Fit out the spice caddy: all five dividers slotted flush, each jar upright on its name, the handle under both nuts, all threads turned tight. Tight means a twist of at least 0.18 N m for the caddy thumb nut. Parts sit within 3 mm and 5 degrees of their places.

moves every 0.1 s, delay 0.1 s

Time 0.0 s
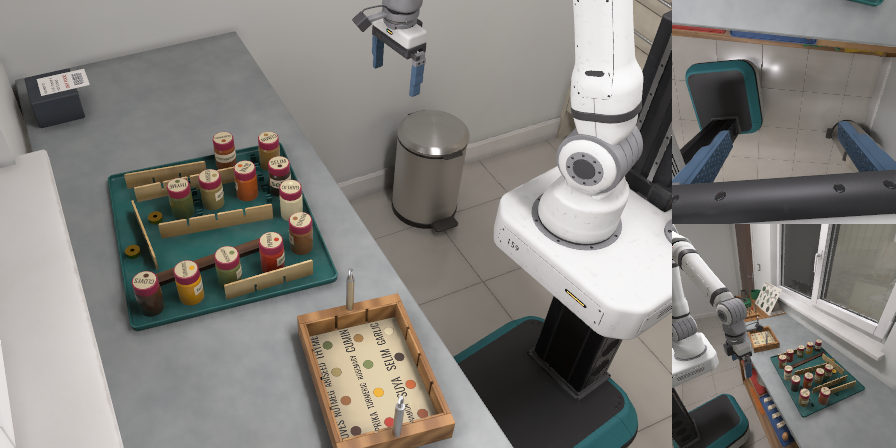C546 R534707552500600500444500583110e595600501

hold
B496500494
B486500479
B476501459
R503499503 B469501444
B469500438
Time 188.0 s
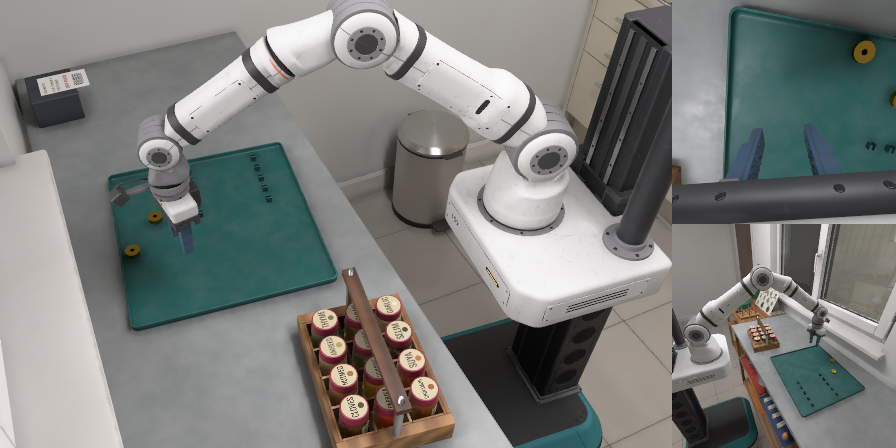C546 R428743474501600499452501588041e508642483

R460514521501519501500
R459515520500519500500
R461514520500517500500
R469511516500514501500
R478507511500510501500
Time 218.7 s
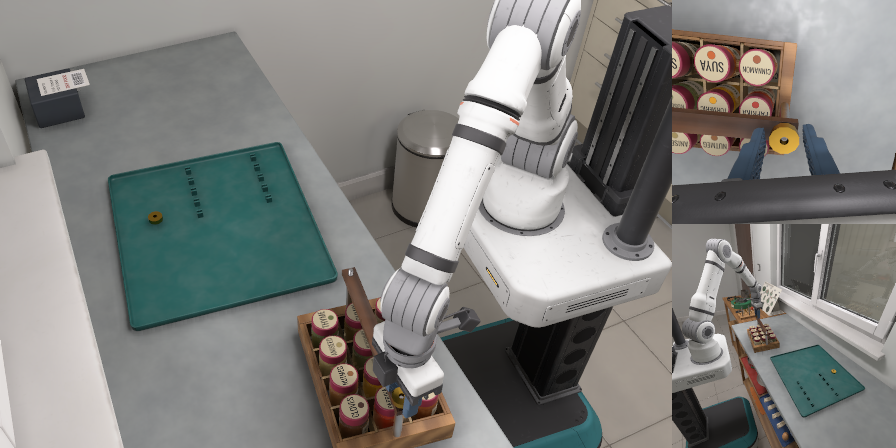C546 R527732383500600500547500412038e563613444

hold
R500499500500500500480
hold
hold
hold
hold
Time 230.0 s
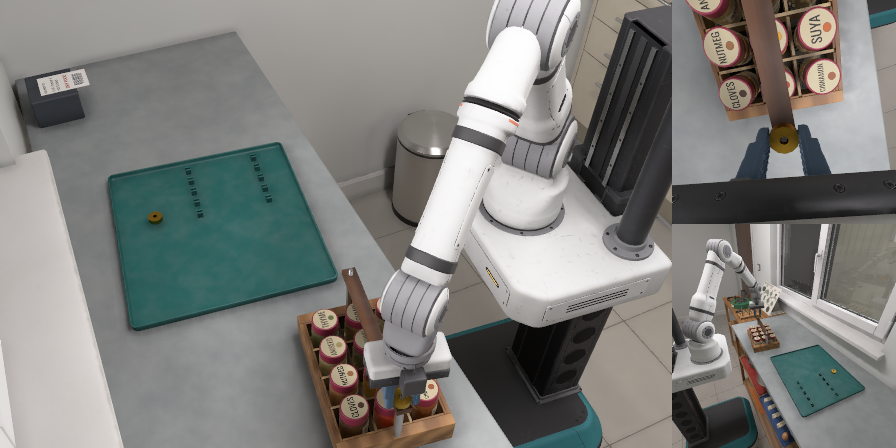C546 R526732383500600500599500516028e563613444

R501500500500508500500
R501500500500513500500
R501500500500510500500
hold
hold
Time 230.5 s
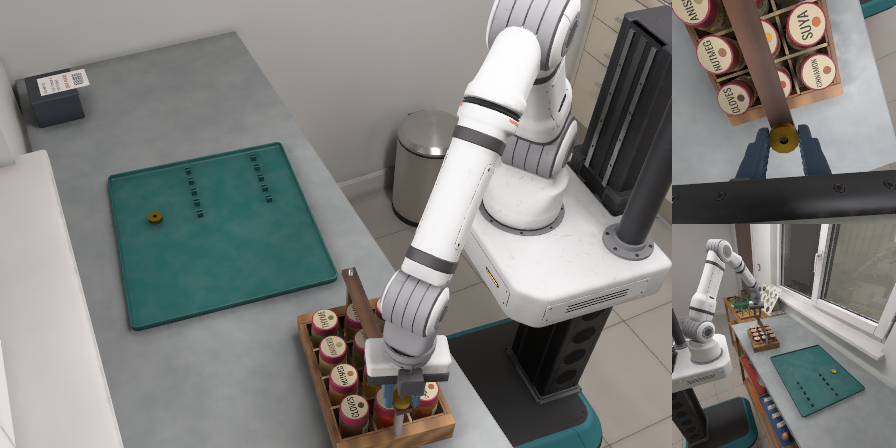C546 R526732383500600500600500504029e563613444

R501500501500501500511
hold
hold
hold
R499498500
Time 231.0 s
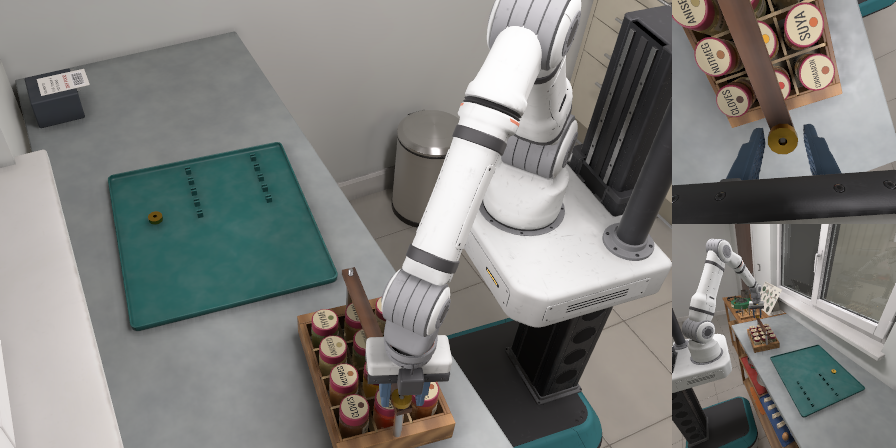C546 R527732383500600500600500504040e563613444

R497489503500498500500
R493481507500495500500
R484482517500490500500
R476489525500485500500
R473495529500482500500
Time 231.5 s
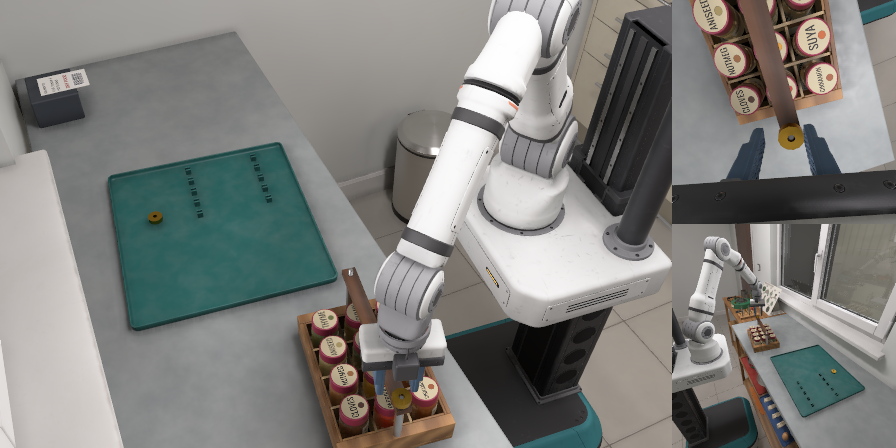C546 R522726389500600500599500515040e563610450

R472498530500482500500
R472500530500482500500
R472501530501482500500
R472501529501481500500
R473502529500481500500
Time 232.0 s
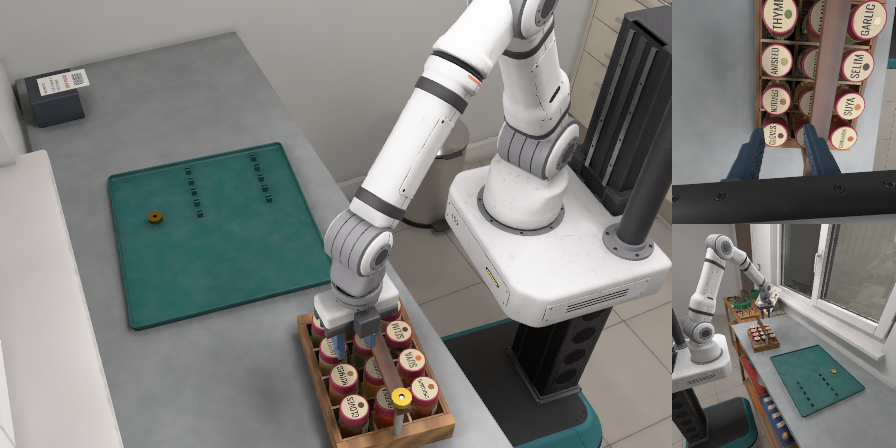C546 R507725405501600500588500547040e557609457

R472503530500482500500
R472503530500482501500
R472503529500482501500
R473504529501482500500
R472504530501481500500
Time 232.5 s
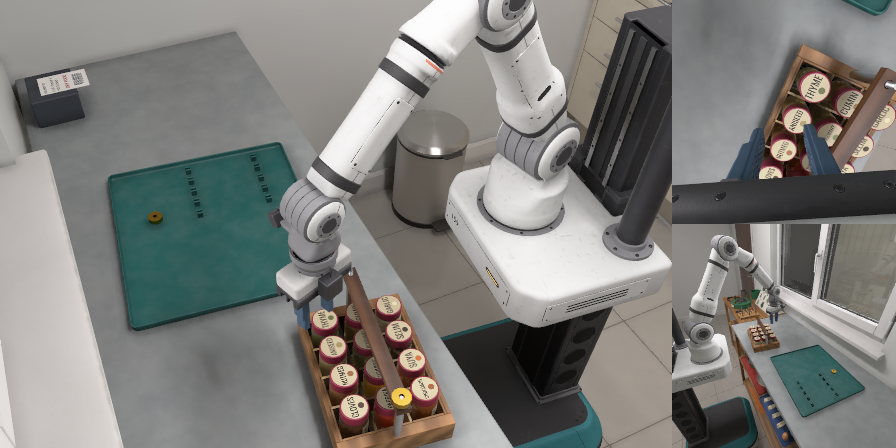C546 R492727421500600499567501574040e550610463

R472505530500481500500
R473504530500482500500
R473505529500482501500
R472505529500482501500
R472505529501482500500
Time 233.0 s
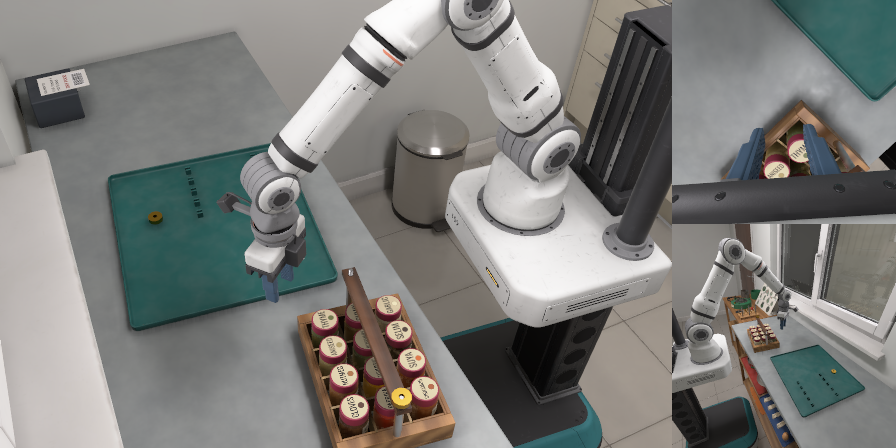C546 R477730437500600499538501593040e541613469

R472506530501482500500
R472506529500481500500
R473506530500481500500
R473506530500482501500
R472506529500482501500
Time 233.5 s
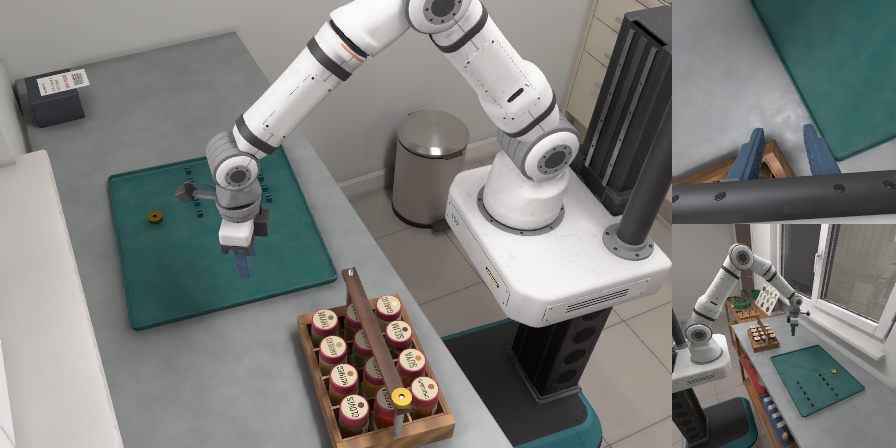C546 R463733452501600499507501600040e533617473

R472506529500482500500
R472507530501482500500
R473507530501482501500
R473507529500482501500
R472507529500482500500
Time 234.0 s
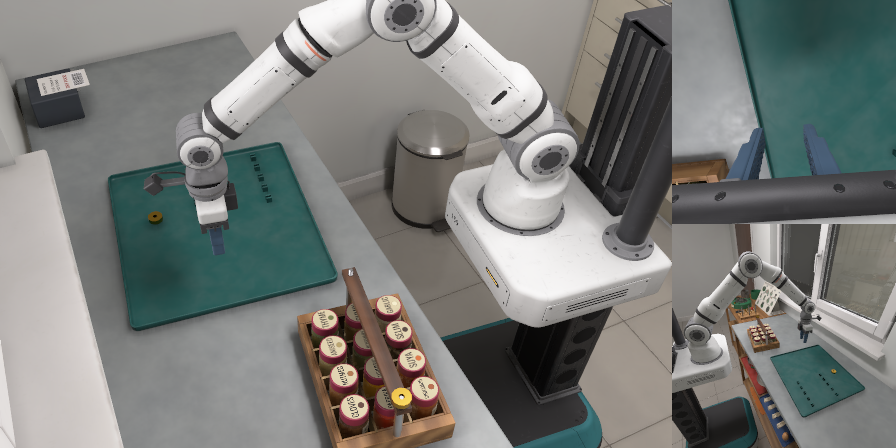C546 R446736470500600500470500595040e521626482

R472508530500482500500
R472508530500481500500
R472508530500481501500
R472508529500482501500
R473509529501482500500
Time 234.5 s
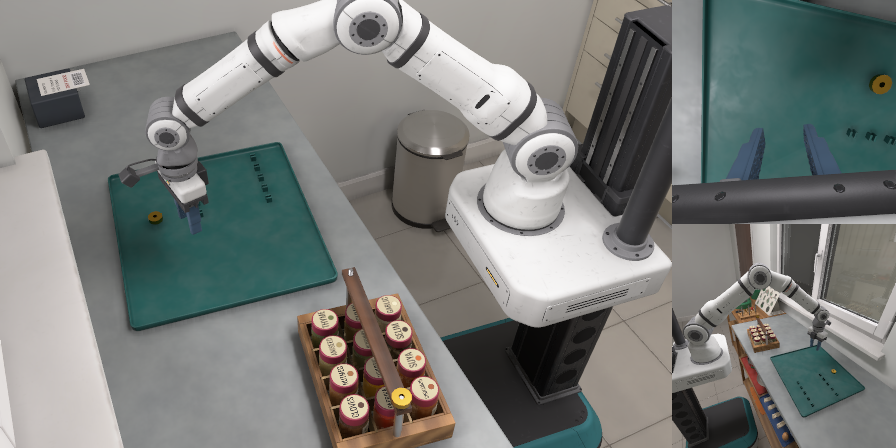C546 R433740484500600499441501581040e513635488

R472509530501482500500
R472510530500482501500
R472511530500482501500
R473511529500482500500
R474513528500483500500
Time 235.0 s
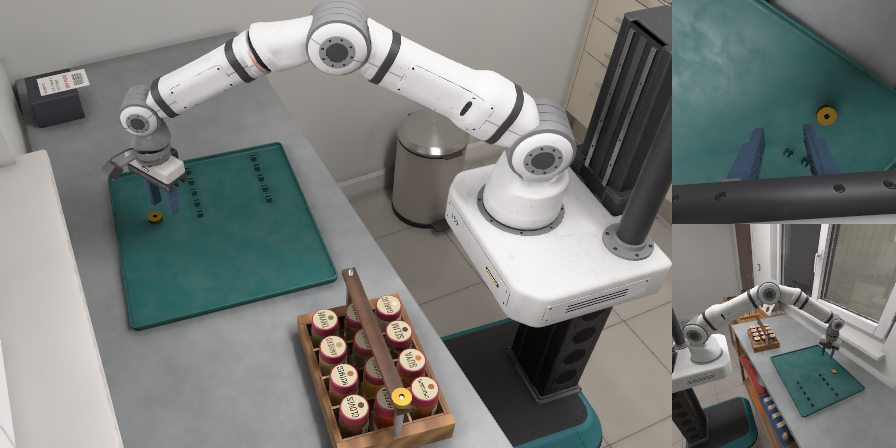C546 R416746502500600500416501554040e501655497

R480513522500487501500
R486512515500491501500
R493506506
R498502502
hold
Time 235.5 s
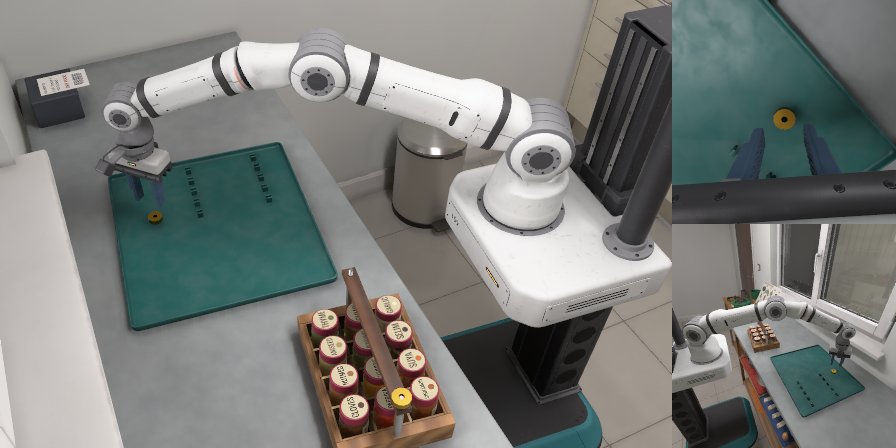C546 R408752510500600499407501538040e497666501

hold
R500510501
R501520501500499500500
R502527501
R501527501
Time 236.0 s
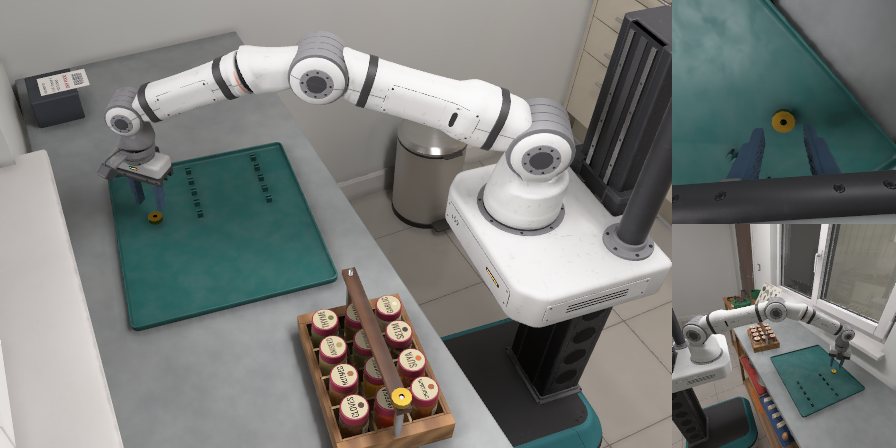C546 R408757511500600499407500537040e496669501

R501522500
R500515500
hold
R500501500
R501500500500500500478
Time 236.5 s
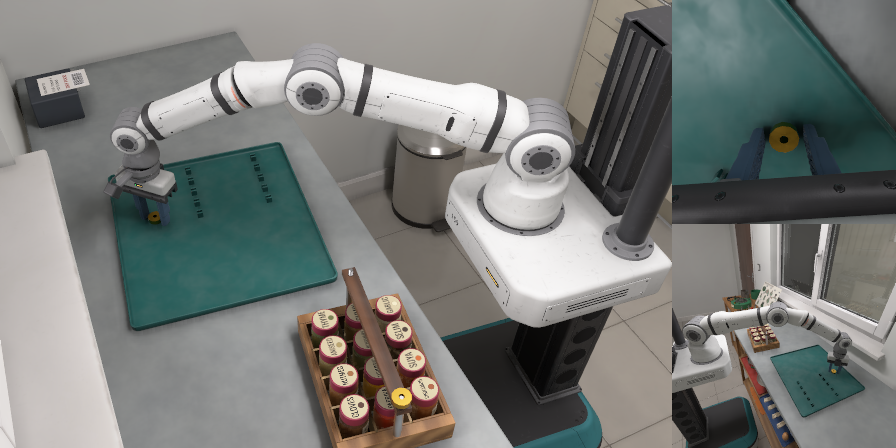C546 R409766511500600499407500537040e495673501

hold
hold
hold
hold
hold
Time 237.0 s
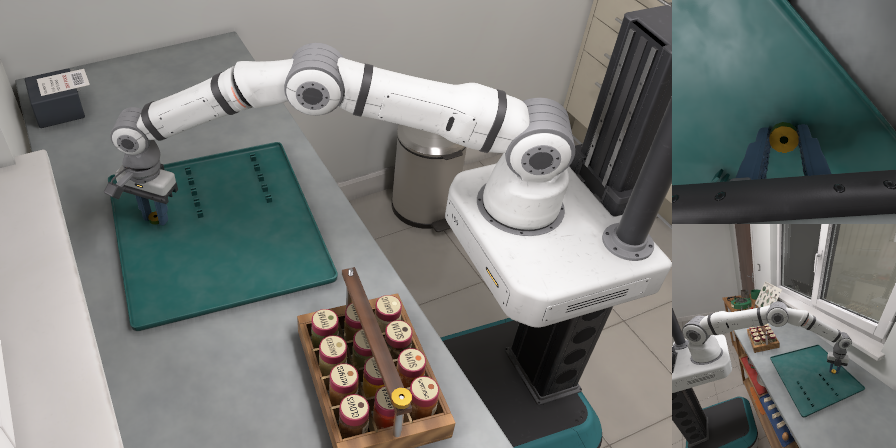C546 R409766511500600499407500537028e495673501

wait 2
R500487500
R501474499
R510465493500494500500
R520466487500488500500
R527470483500484500500
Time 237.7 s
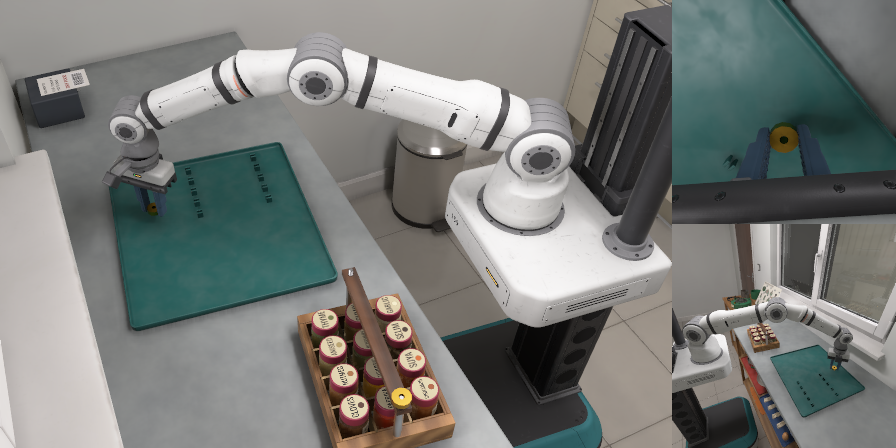C546 R411755509500600499405500531028e499660500

R530477481500482500500
R531482480500482499500
R531484480500482499500
R531485480500482499500
R531485481500482500500
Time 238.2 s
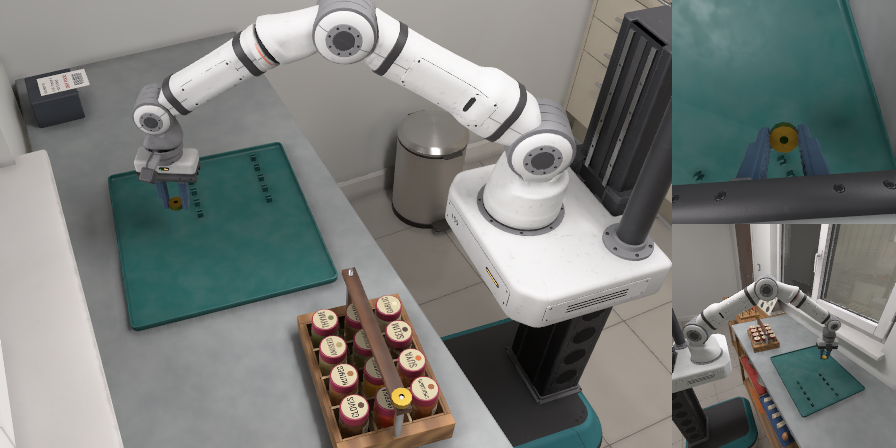C546 R428744498500600500400500499028e510639494

R531486481500482500500
R531487480500482499500
R531488480500482499500
R530488480500482500500
R531488481500482500500
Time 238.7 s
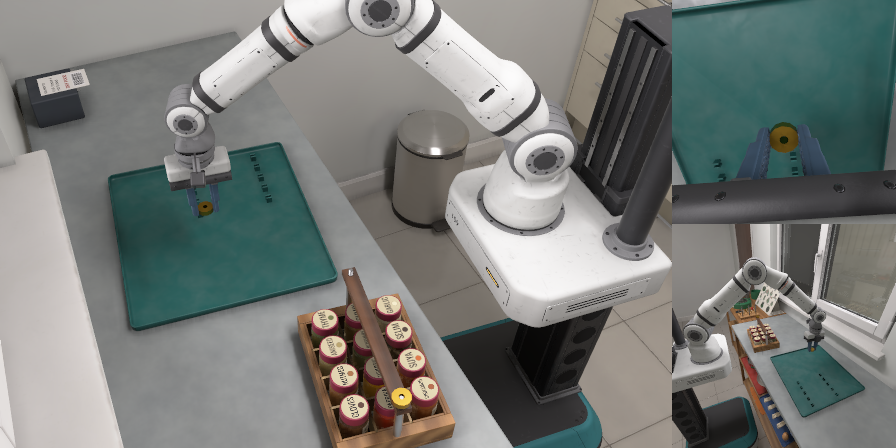C546 R444737488500600500406500465028e522625489

R531488481500481499500
R530489481500482499500
R530489480499482500500
R531489480499482500500
R531489480500482499500
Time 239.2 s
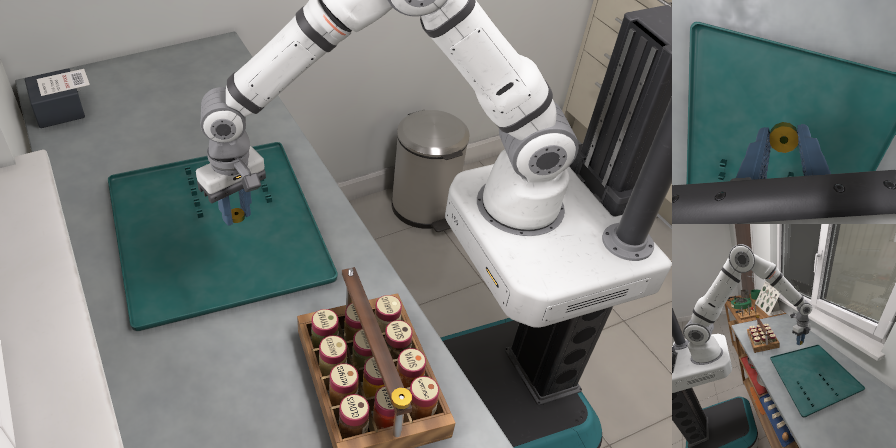C546 R461731477500600500424499435028e535614484

R530490481500482499500
R530490481500482499500
R531490481500482500500
R531490480500482500500
R531490480500482500500
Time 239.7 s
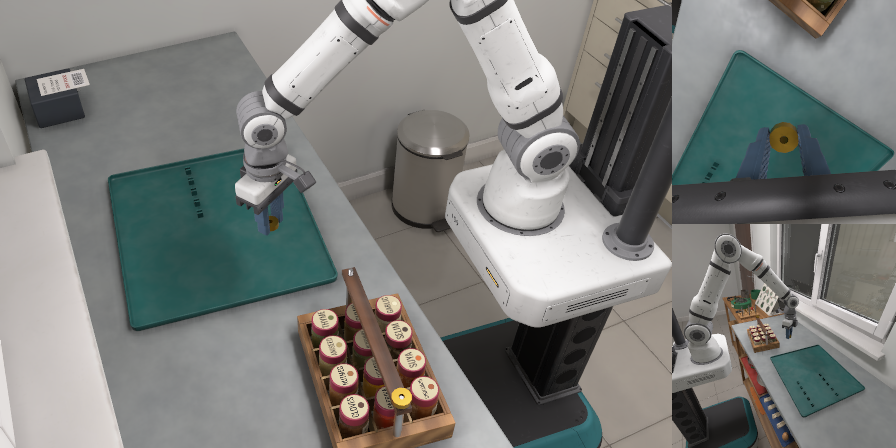C546 R476727467500600500447500415028e546608482

R530490481499482499500
R530490481499482499500
R530491480500482500500
R531491480500482500500
R531491481500482499500
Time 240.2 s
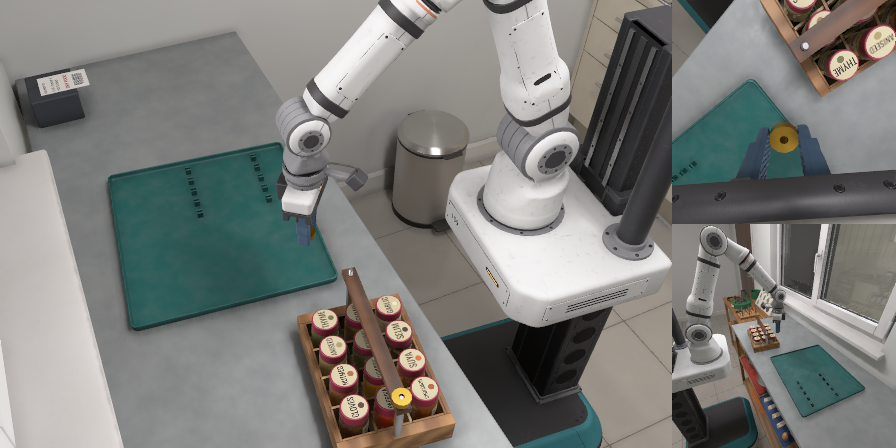C546 R492721456500600500478500402028e559603480

R530491481500482499500
R528492482499483500500
R523493485499486500500
R516495490500490499500
R508498495
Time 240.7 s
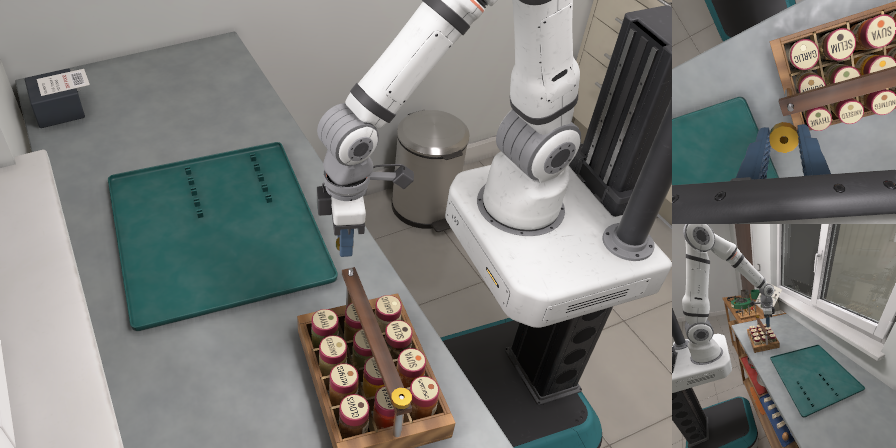C546 R508717446500600500512500401028e572599480

hold
hold
hold
R500509500
R500519500
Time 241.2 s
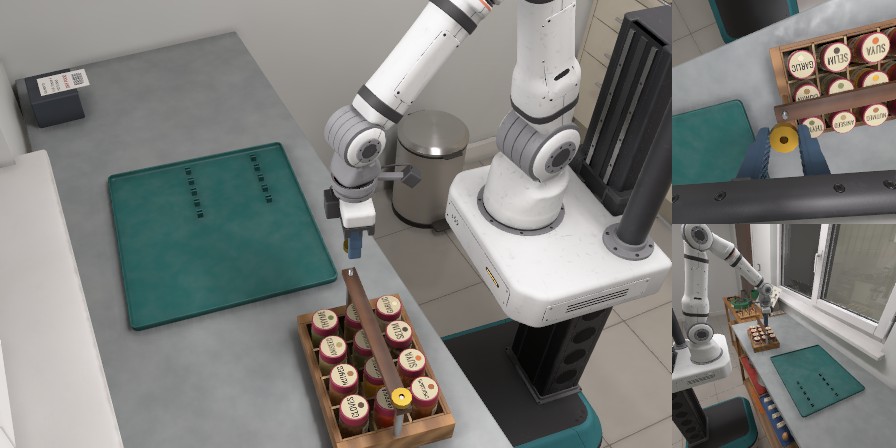C546 R509717445500600500514500401028e571599480

R499524499
R500522499
R501516500
R501510501
R500507501
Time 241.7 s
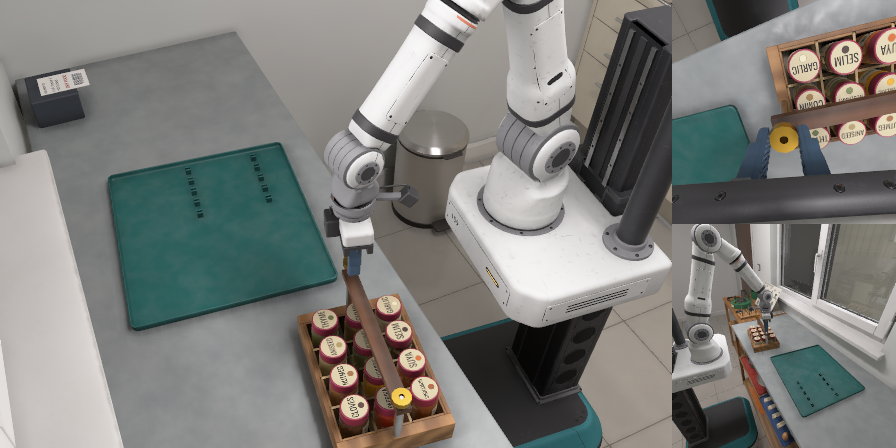C546 R510728445501600500514500401028e565602476

R500506500
R500506500
R500506500
hold
hold
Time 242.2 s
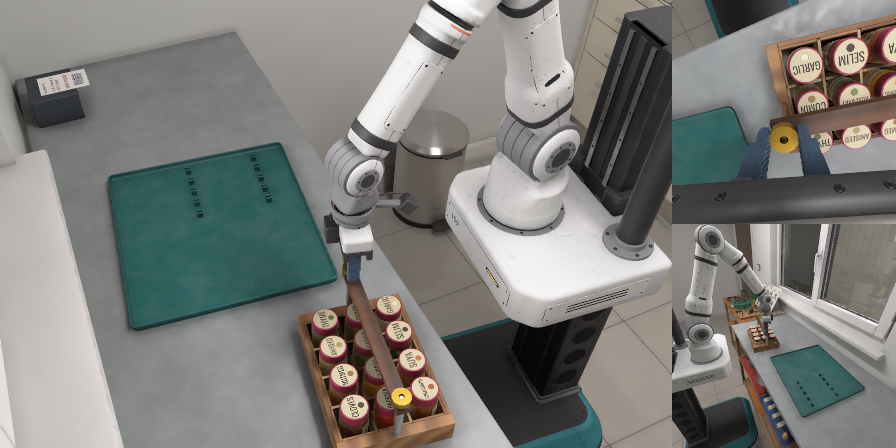C546 R509731445500600500514500401027e563602475

R501502500500512500500
R501502500500526500500
R501502500500539500500
R501502500500549500500
R501502500500553500500
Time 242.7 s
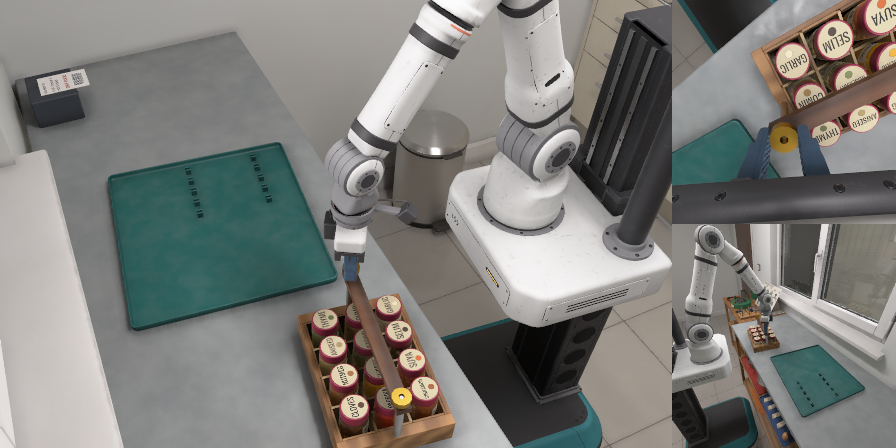C546 R509731445500600500471500404027e563602475

R501502500500554500500
R501502500500554500500
R501503500500554500500
R501503500500555500500
R501503501500555500500
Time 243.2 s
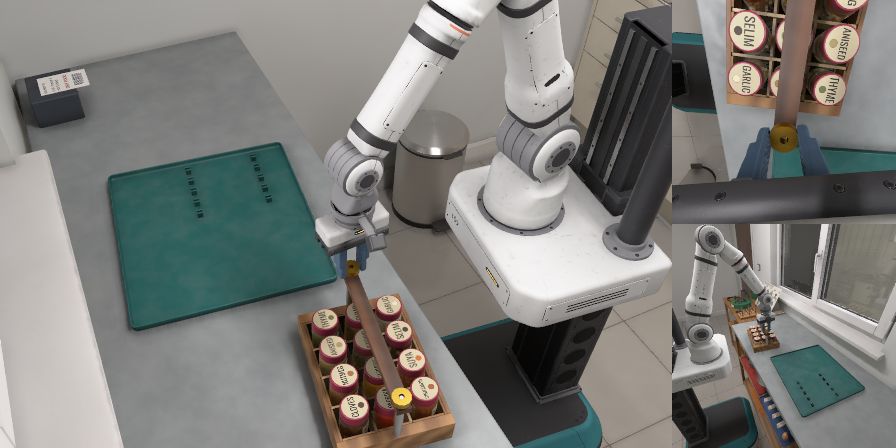C546 R509731445500600500407500463027e563602475

R501503501500554500500
R501503501500554500500
R501503501501554500500
R501503501501554500500
R501503501500555500500
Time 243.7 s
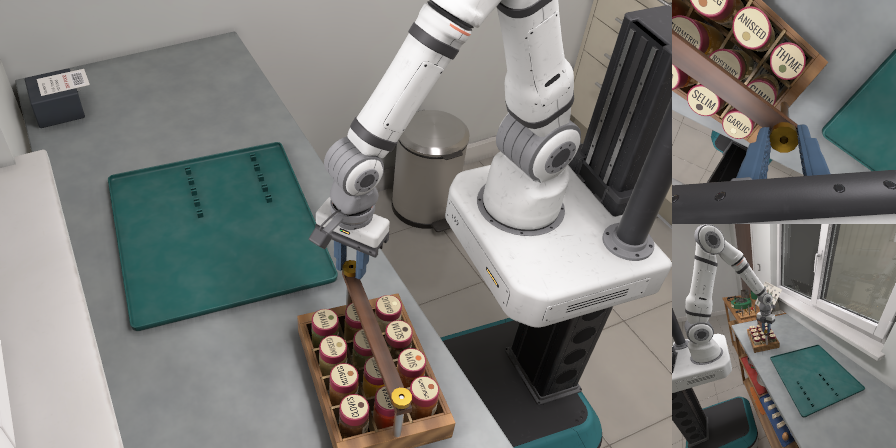C546 R509731445500600499425501567027e563602475

R501503500500555500500
R501503500501554500500
R501503500500554500500
R501503500500554500500
R501503500500554499500
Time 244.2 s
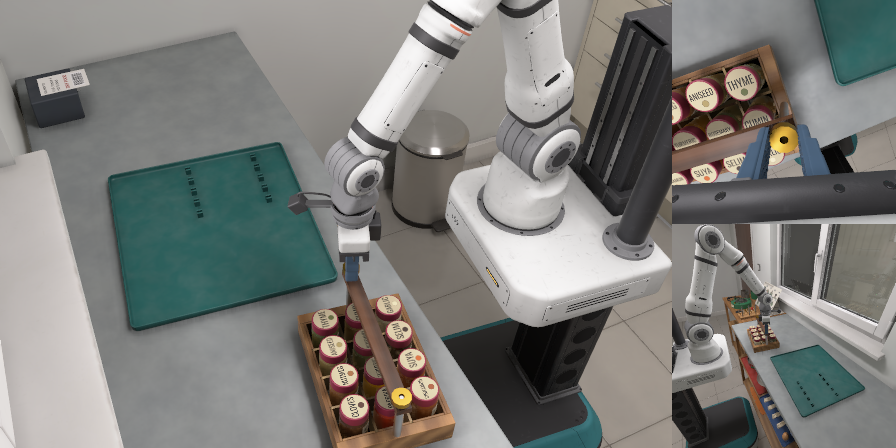C546 R509731445500600499506501600027e563602475

R501503500500555499500
R501503500500555500500
R501503500500554500500
R501503500500554500500
R501503500500554500500
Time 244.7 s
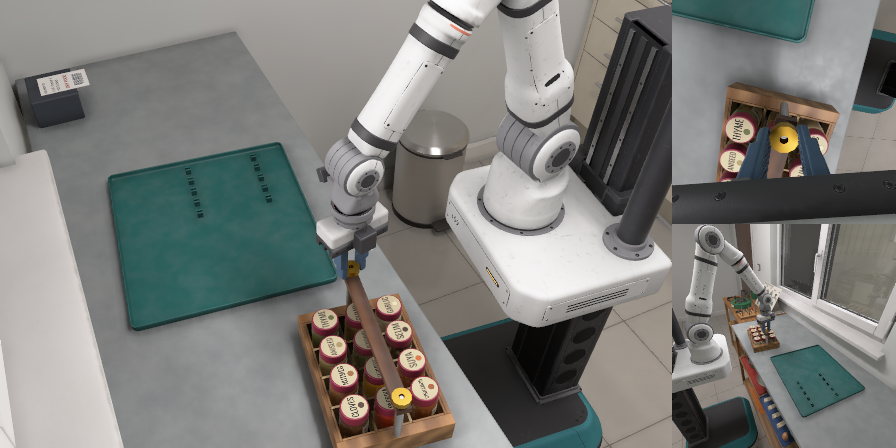C546 R509731445500600500592500539027e563602475

R501503500500554500500
R501503500500555500500
R501503500500553500500
R501503500500544500500
R501503500500533500500
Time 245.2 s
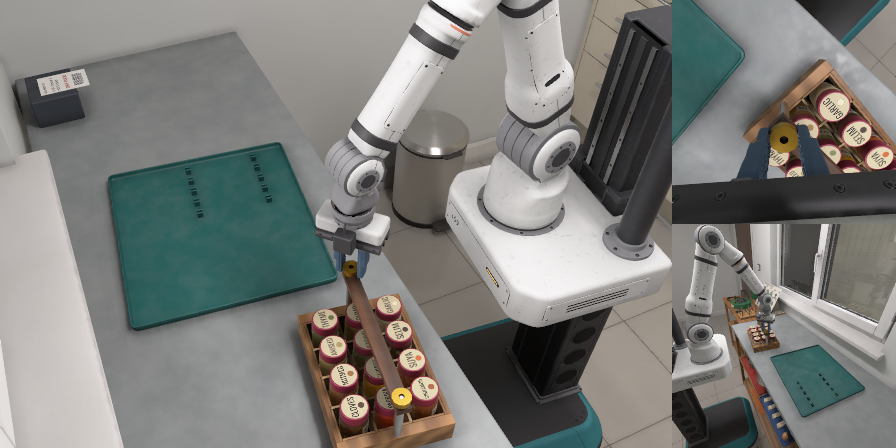C546 R509731445500600500584500446027e563602475

R501503500500519500500
hold
hold
R501503500500500500511
hold
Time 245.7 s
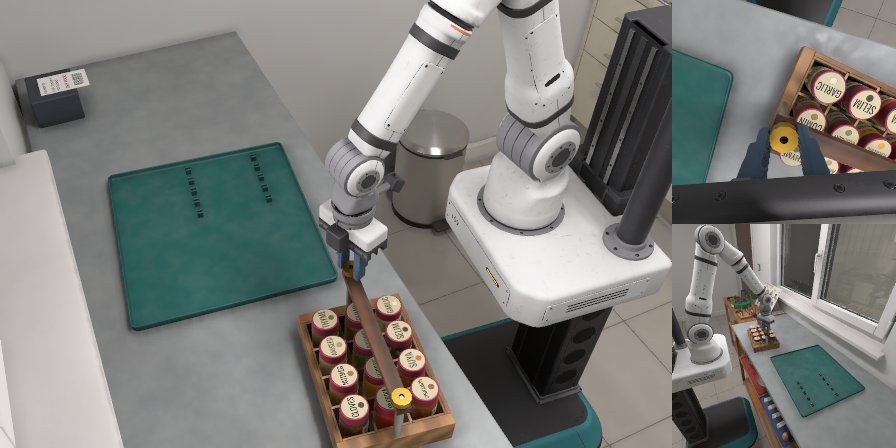C546 R509731445500600500569500428027e563602475

R500503500
hold
R499499500500498500500
R500499500500487500500
R500499500500473500500
